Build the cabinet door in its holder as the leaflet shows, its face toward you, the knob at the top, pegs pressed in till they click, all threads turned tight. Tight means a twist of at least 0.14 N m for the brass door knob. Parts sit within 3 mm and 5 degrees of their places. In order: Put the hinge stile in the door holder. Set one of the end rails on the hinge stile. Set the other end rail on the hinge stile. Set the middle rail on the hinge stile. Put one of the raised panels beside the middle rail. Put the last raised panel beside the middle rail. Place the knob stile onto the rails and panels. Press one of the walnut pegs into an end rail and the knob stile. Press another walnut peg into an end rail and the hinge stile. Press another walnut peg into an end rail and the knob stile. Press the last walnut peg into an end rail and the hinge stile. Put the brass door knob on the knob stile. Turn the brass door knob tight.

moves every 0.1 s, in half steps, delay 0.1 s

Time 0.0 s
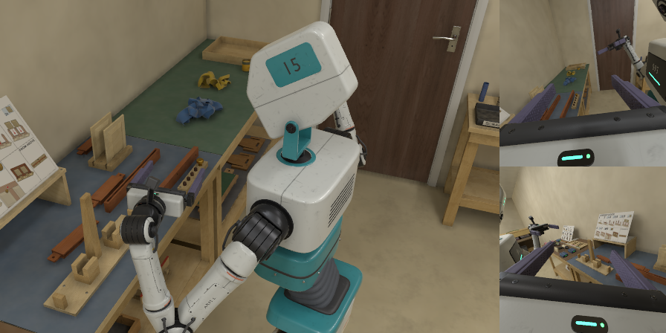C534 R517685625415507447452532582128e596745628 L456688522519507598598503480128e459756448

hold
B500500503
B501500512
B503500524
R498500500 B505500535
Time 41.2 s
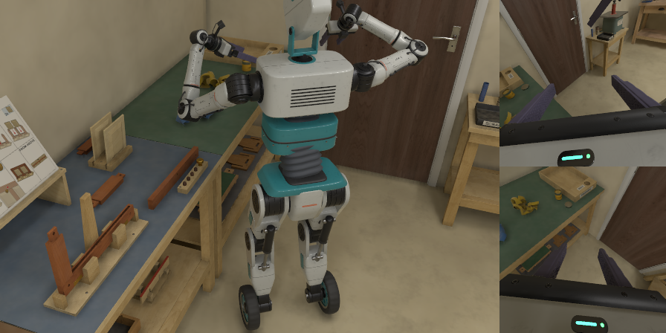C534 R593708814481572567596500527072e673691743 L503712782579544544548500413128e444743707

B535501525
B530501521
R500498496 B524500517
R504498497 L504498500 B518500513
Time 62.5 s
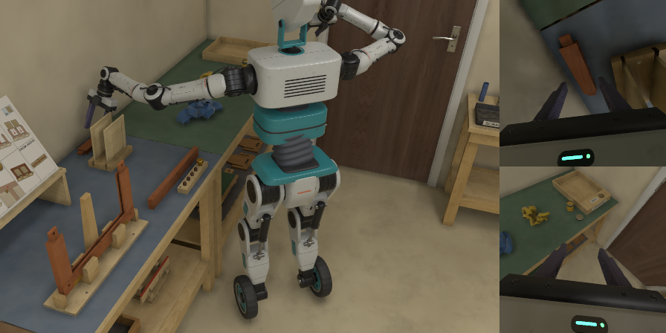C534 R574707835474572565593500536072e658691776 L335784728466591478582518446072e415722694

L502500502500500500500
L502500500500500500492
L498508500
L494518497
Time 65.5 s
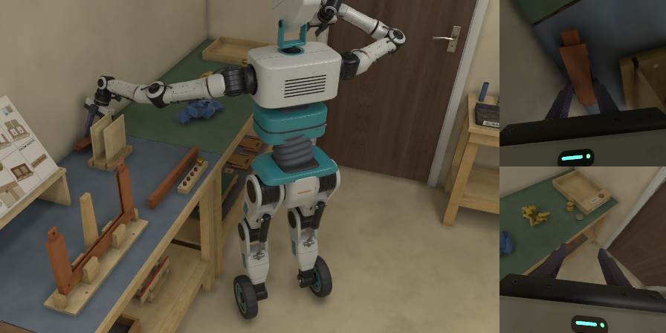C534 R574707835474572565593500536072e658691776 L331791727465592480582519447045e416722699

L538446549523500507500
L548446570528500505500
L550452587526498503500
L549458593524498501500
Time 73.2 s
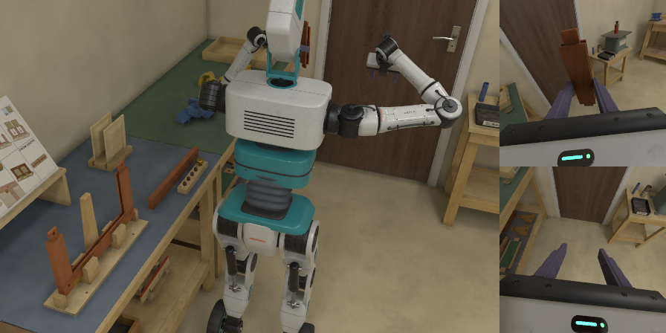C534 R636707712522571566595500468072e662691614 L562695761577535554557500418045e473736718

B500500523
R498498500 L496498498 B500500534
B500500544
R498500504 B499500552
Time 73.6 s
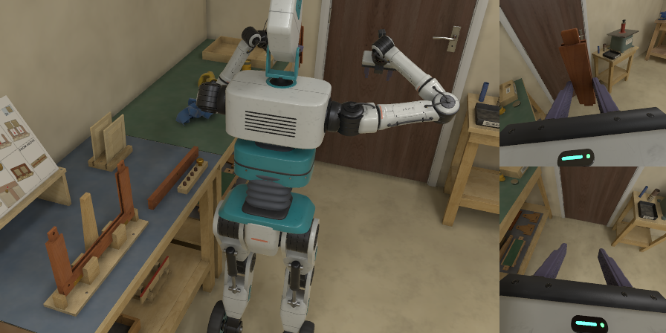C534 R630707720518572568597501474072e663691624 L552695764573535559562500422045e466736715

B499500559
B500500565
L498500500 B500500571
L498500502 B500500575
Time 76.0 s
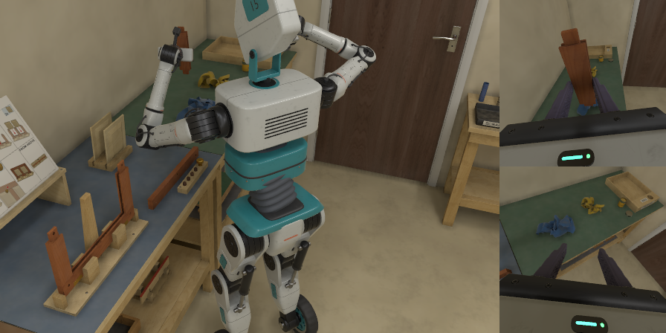C534 R521707765462572559584500554072e615691724 L436695738506535593600500493045e415736641

B500500512
B500500512
B500500514
B500500515
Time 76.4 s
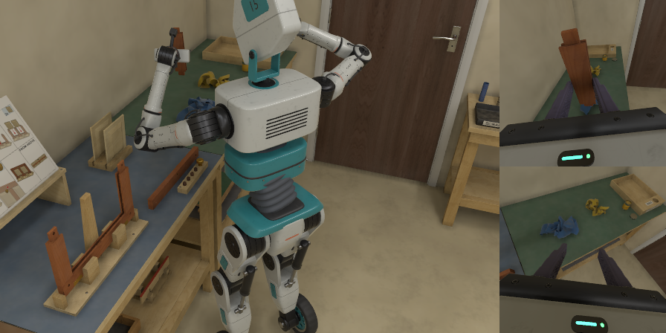C534 R516707765460572557582500557072e611691727 L432695735503535594600500497045e414736637

B500500516
B500500516
B500500517
B500500517
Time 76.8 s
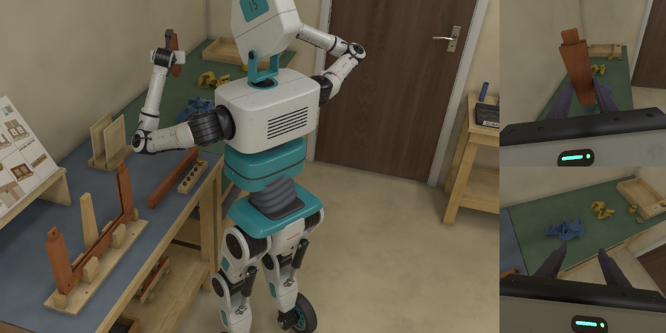C534 R509707764457572555580500561072e605691731 L427695730499535594600500501045e413736632

B500500517
B500500517
B500500517
B500500517
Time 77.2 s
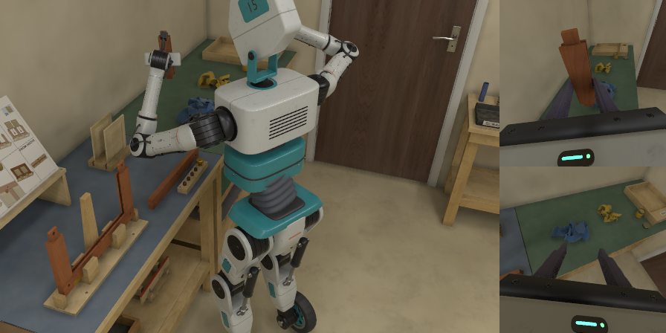C534 R501707763455572553576500565072e599691735 L421695725494535593600500507045e413736626

B500500516
B500500515
B500500514
B500500514
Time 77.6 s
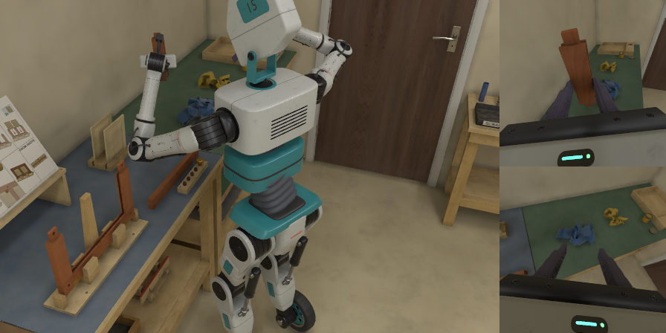C534 R494707762452572551573500568072e593691739 L416695720489535593599500512045e412736620

B500500513
B500500511
B500500509
B500500508
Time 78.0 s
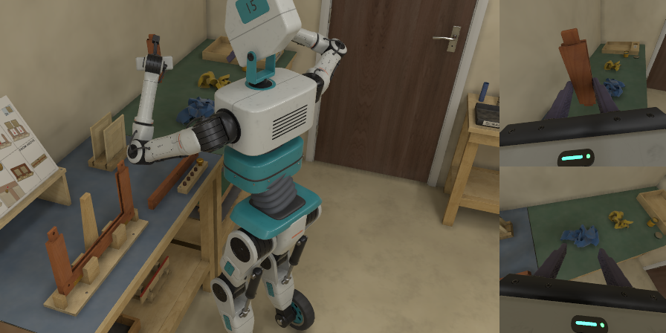C534 R488707761450572549570500571072e589691741 L412695715485535592599500516045e412736616

B500500507
B500500506
B500500504
hold
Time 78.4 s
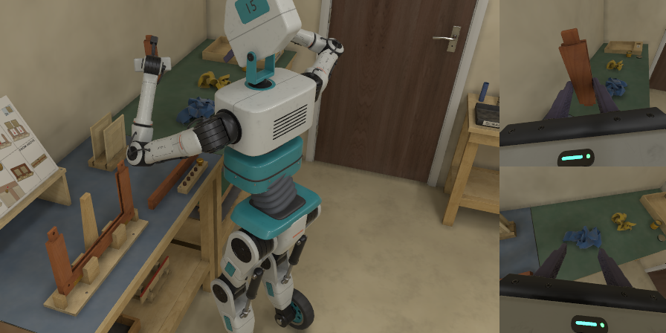C534 R485707760449572548569500573072e586691743 L410695713483535592598500518045e413736613

hold
B500500501
hold
B500500502
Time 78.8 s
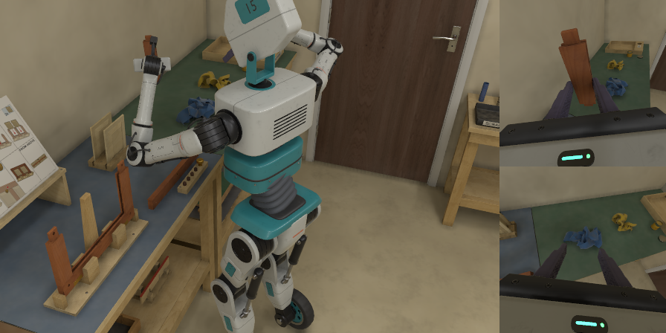C534 R484707760449572547568500573072e585691743 L409695712483535592598500518045e413736613

B500500502
B500500503
B500500503
B500500504
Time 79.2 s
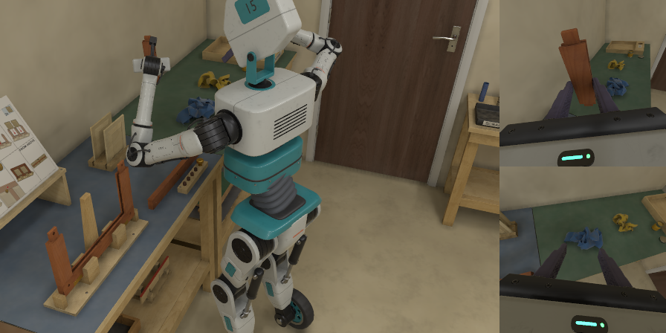C534 R483707759448572547568500574072e585691743 L409695711482535592598500519045e413736612

B500500505
B500500505
B500500505
B500500506
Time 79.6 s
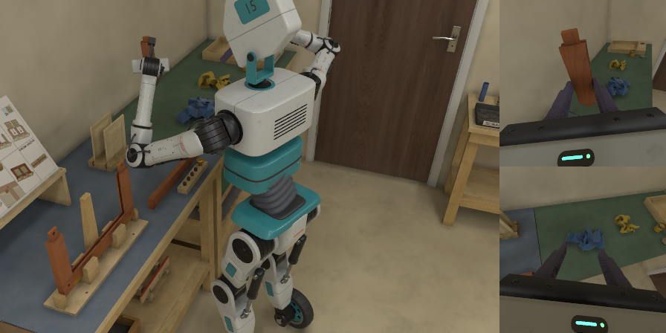C534 R481707759448572546567500575072e583691744 L407695710481535592598500520045e413736611

B500500507
B500500507
B500500507
B500500507
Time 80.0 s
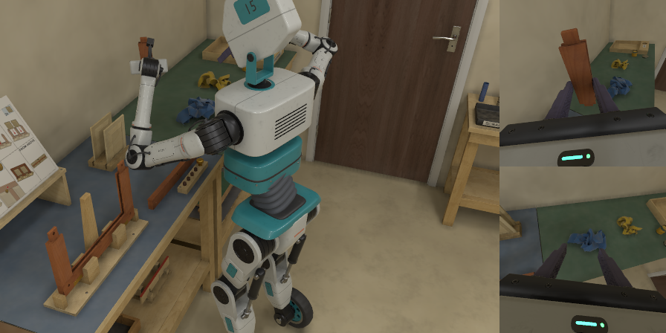C534 R478707758447572545565500576072e580691745 L405695707479535591597500522045e413736608

B500500507
B500500508
B500500509
B500500509
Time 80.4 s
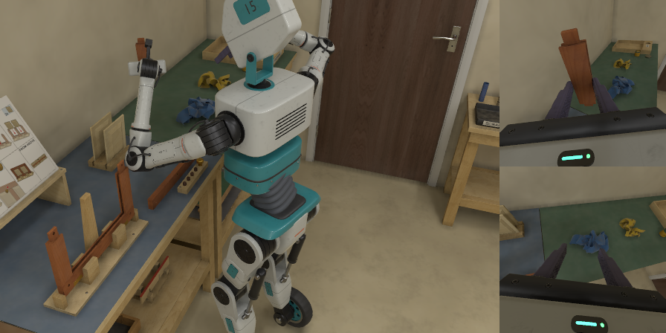C534 R475707757446572544563500578072e577691747 L403695704477535591597500525045e413736606

B500500508
B500500508
B500500509
B500500509
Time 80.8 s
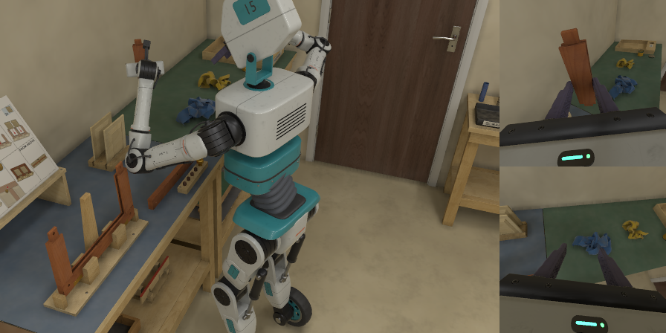C534 R472707756445572542561500579072e574691748 L401695701474535590596500527045e414736603

B500500509
B500500509
B500500509
B500500509
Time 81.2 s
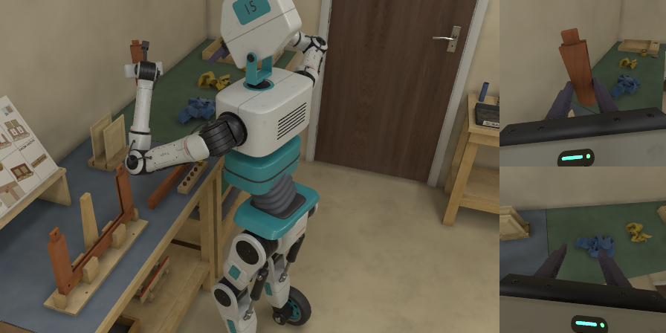C534 R468708754443572541559501581072e570691749 L399695699472535589596500530045e414736600

B500500508
B500501508
B500501508
B500500508
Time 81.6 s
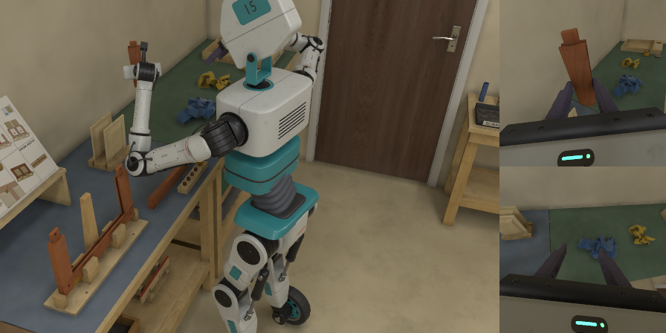C534 R465708753442572539557501582072e567691750 L398695696470535589595500532045e415736598

B500500508
B500500507
B500500506
B500500505
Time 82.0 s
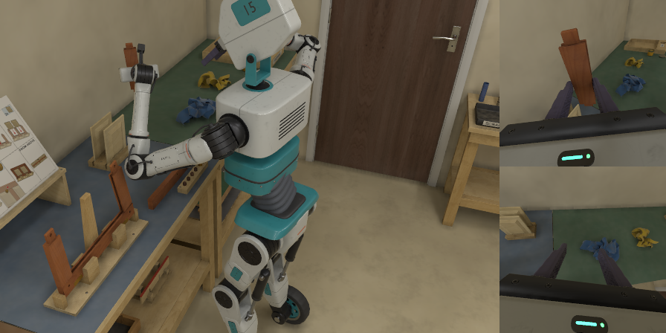C534 R461707751442572538555500584072e564691751 L395695692468535588594500534045e415736594

B500500505
B500499505
B500499505
B500500504
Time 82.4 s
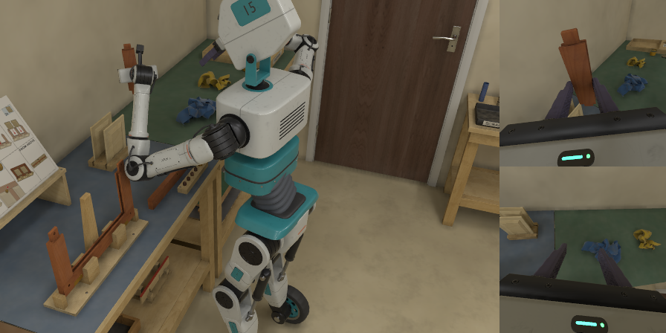C534 R459707750441572537554500584072e562691752 L394695689466535587593500536045e415736593

B500500503
B500500503
B500500503
hold
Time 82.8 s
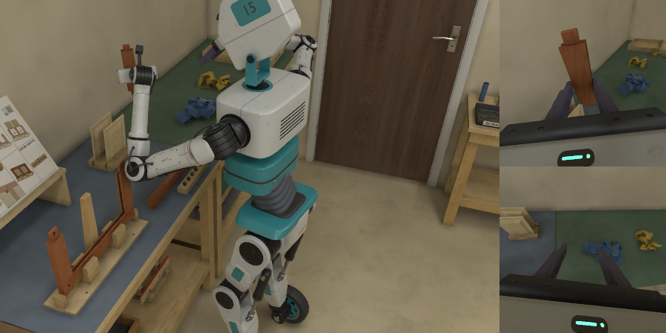C534 R458707749440572536553500585072e560691752 L393695688465535587593500537045e416736591

B500500501
hold
B500500502
B500500508
B500500517
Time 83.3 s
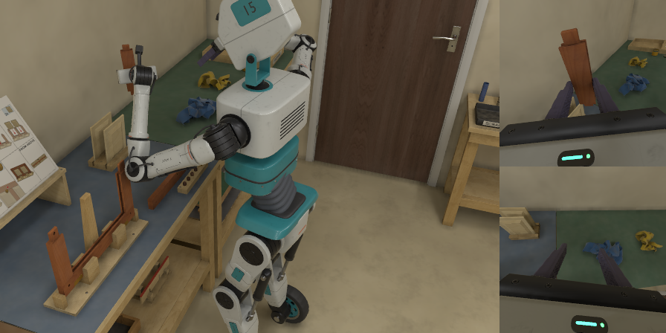C534 R457707749440572536552500585072e559691753 L393695688465535587593500537045e416736591

B500500527
R498500500 L498498498 B500500537
R496500498 B500500545
L498500498 B500500553
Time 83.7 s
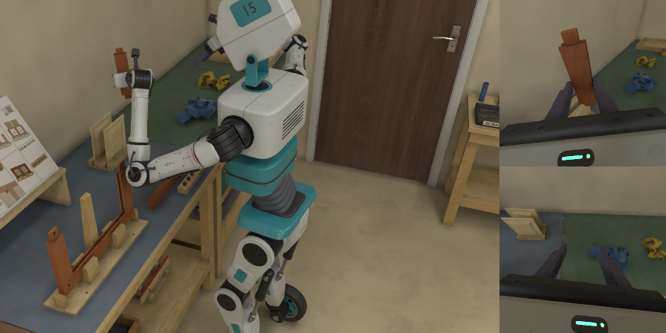C534 R447707743438572531545501589072e549691755 L388695677458535584589500545045e418736582

B500500559
L500500498 B500500565
B500500570
L500500498 B500500575
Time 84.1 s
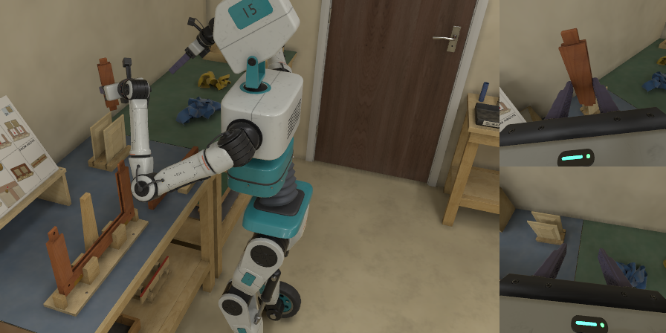C534 R426707727433572520529500596072e523691757 L380695651444535575580500560045e427736564

B500500577
B500500578
R500498500 B500500579
B500500578
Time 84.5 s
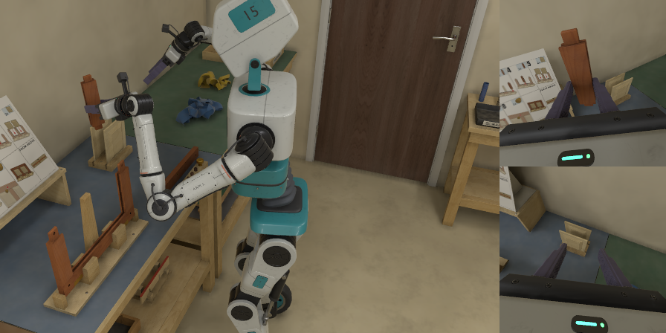C534 R403707701430572503505500600072e491691753 L376695616428535560564500577045e442736542

B500500576
R500500500 B500500573
B500500568
B500500563
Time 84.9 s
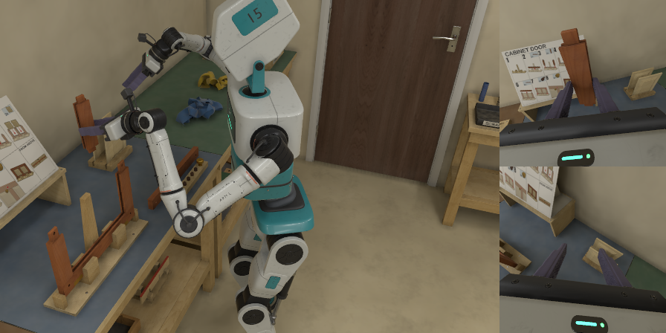C534 R386707666432572485479500598072e454691738 L382695578415535539542500591045e468736522

B500500556
R502500502 B500500549
B500500541
L500498502 B500500532
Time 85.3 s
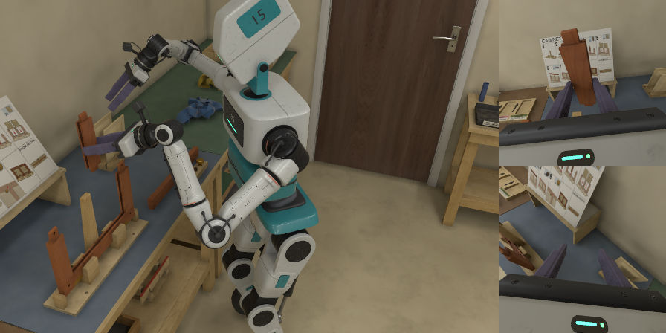C534 R380707645435572475465500594072e440691728 L390695557410535526527500596045e480736516

B500500523
R500500502 L498500504 B500500514
R500500504
hold
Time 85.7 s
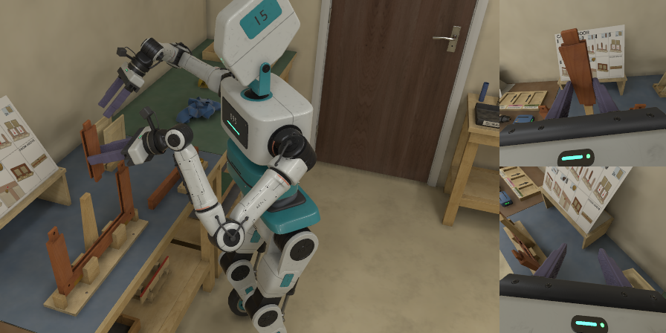C534 R379707634437572470458500591072e432691722 L395695547408535519520500598045e488736513

hold
hold
L498516500
L496536500
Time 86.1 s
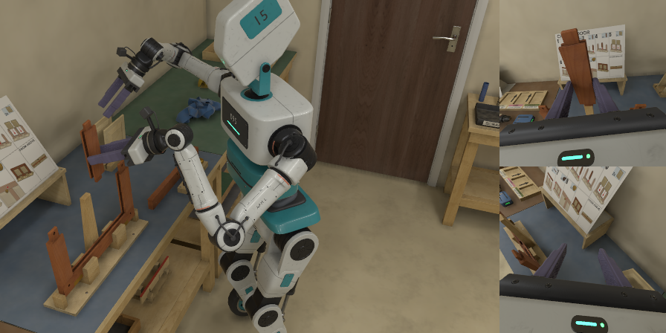C534 R378707635437572470458500591072e432691722 L394695547408535518520500598045e489737513

L494554499
L494568499
L494584499500498500500
L494598499
